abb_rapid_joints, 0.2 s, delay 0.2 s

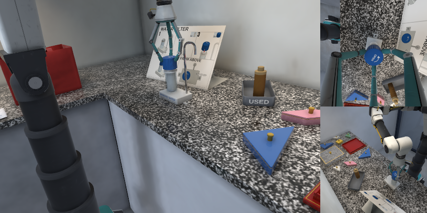R joints 94 23 -105 88 -86 77 -95, 514 0 173, 1 0 -100, 93 -36 1, 51, tips 0 -31 198, 28 17 199, -27 17 199. Torso joints 487. Base. Camera -75 -712 377, 54 74 -41, 78 -62 -10
MoveAbsJ [94.4,22.8,-105.2,87.9,-86.1,76.7,-94.5], vmax, fine, tool0;
g_MoveTo 51.4;
Set_thumb [0.0,-31.0,198.2];
Set_index [28.3,16.7,199.0];
Set_middle [-27.4,17.2,198.7];
Set_torso [486.6];
Set_base [0.0,0.0,0.0];

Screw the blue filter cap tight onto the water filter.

MoveAbsJ [95.9,22.6,-107.0,88.0,-84.5,75.2,-36.5], vmax, fine, tool0;
g_MoveTo 36.7;
Set_thumb [0.0,-1.5,189.5];
Set_index [-10.5,-6.4,183.6];
Set_middle [11.0,-7.3,182.9];
Set_torso [483.0];
Set_base [0.1,0.0,0.0];
